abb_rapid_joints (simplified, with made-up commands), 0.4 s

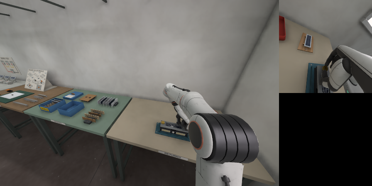R joints -5 19 87 -74 126 88, 547 -76 62, -2 -3 -100, -58 -81 4, 9, tips 24 44 154, 25 86 156, 9 62 102, -14 57 91, -30 56 82. Torso joints 279. Base. Camera 32 171 576, 88 14 -45, 15 -99 0
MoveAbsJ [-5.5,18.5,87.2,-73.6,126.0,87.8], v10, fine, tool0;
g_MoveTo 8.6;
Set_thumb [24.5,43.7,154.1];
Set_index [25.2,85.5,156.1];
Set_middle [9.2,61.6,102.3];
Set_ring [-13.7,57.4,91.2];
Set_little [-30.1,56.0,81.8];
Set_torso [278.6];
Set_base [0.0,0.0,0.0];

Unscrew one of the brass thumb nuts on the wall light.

MoveAbsJ [-7.4,11.4,96.4,-70.8,110.3,84.4], v100, fine, tool0;
g_MoveTo 0.0;
Set_thumb [25.5,49.6,152.1];
Set_index [26.2,79.5,154.1];
Set_middle [9.2,60.9,95.6];
Set_ring [-13.6,57.0,84.9];
Set_little [-29.6,57.4,76.6];
